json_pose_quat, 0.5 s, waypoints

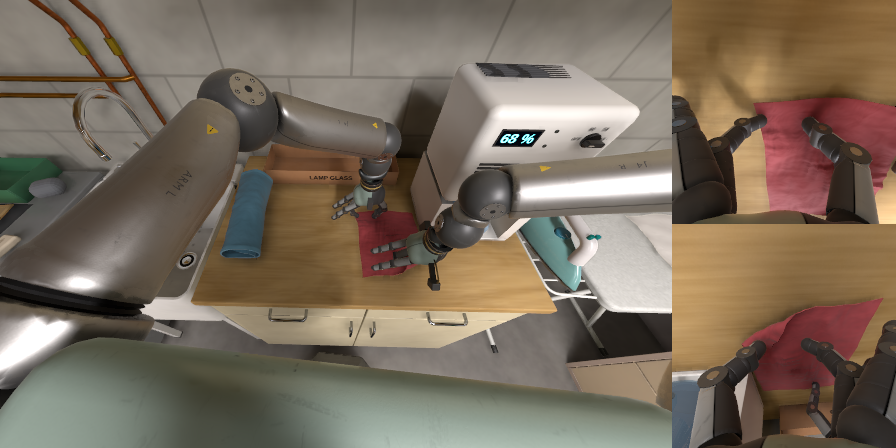R 430 -168 47, 22 9 -97, -15 99 5, 40, tips 0 -30 145, 23 103 129, 0 28 147, -23 100 132. L 598 -45 18, 7 0 -100, 5 -100 0, 40, tips 0 30 145, 23 -102 130, 0 -28 146, -23 -102 129. Base. Head 6 54. Camera 127 6 597, 59 6 -81, 10 -100 0
{"right": {"position": [0.430, -0.168, 0.047], "rotation": [0.114, -0.070, 0.990, 0.035], "gripper": 0.040, "thumb": [0.000, -0.030, 0.145], "index": [0.023, 0.103, 0.129], "middle": [0.000, 0.028, 0.147], "ring": [-0.023, 0.100, 0.132]}, "left": {"position": [0.598, -0.045, 0.018], "rotation": [0.001, 0.999, 0.024, 0.036], "gripper": 0.040, "thumb": [0.000, 0.030, 0.145], "index": [0.023, -0.102, 0.130], "middle": [0.000, -0.028, 0.146], "ring": [-0.023, -0.102, 0.129]}, "base": [0.000, 0.000, 0.000], "head": [0.098, 0.935]}

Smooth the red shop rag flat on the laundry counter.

{"right": {"position": [0.410, -0.154, 0.048], "rotation": [0.051, 0.194, 0.979, 0.017], "ring": [-0.023, 0.103, 0.129]}, "left": {"position": [0.597, -0.045, 0.012], "rotation": [0.003, 0.999, 0.024, 0.034], "gripper": 0.047, "thumb": [0.000, 0.031, 0.145], "index": [0.023, -0.103, 0.129], "middle": [0.000, -0.033, 0.149]}}
